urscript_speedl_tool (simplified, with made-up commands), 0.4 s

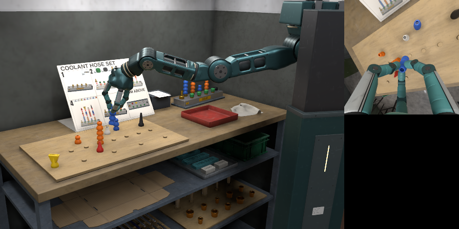R -219 400 1313, -31 95 9, 91 33 -25, 13, tips 0 -12 151, 14 8 153, -14 8 152. Base. Camera 548, 1 31 95, 100 -2 0

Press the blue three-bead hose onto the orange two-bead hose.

speedl(in_tool([0.060, -0.004, -0.064, -0.03, 0.05, 0.20]), a=5)
rq_move(216)
set_thumb([0.000, 0.000, 0.000])
set_index([0.000, 0.000, -0.002])
set_middle([0.000, 0.000, -0.003])
set_base([0.000, 0.000, 0.000])
